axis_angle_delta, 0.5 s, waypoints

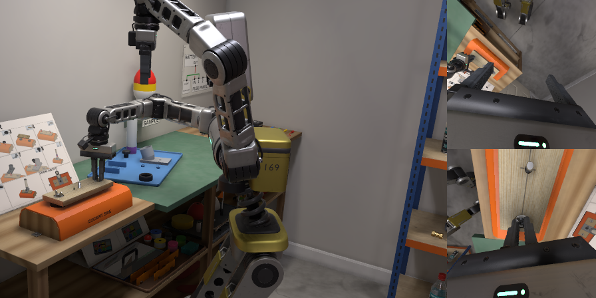R 478 -177 114, 0 1 -100, 97 -24 0, 12. L 308 147 514, 0 0 -100, 0 100 0, 110. Base. Camera 241 1430 696, -11 -95 -28, -99 10 7

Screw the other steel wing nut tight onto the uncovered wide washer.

right position: 0.0 0.0 0.0; rotation: 0.14 0.12 -0.98 2.7; gripper: 3.2
left position: 0.0 0.0 0.0
base: 0.0 0.0 0.0
